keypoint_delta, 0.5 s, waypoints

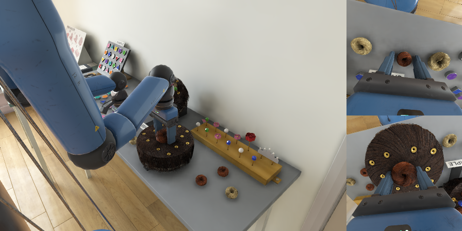R -40 514 667, 1 100 0, -64 1 77, 62. L -227 605 846, 0 100 0, -64 0 77, 52. Camera 620, -1 54 84, 100 2 0

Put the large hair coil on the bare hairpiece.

R500501500509499490492499510 L500500500514500484487500516
